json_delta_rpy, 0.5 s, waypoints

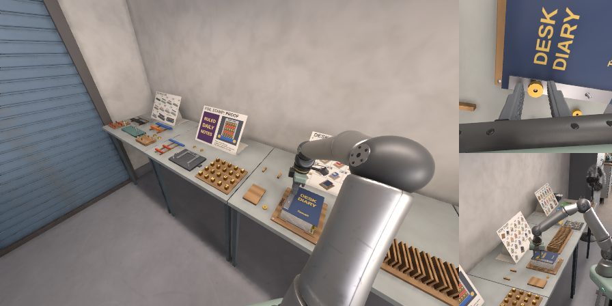R 485 -254 93, 0 0 -100, -87 49 0, 33. Base. Head -9 34. Camera 20 136 654, 82 -12 -56, -15 -99 0

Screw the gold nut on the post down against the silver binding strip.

{"arm": {"position": {"x": 0.1, "y": -0.1, "z": -0.1}, "rotation": {"roll": 0.0, "pitch": 0.1, "yaw": 61.3}}, "base": {"forward": -0.1, "left": -0.1, "turn_left": 0.0}}
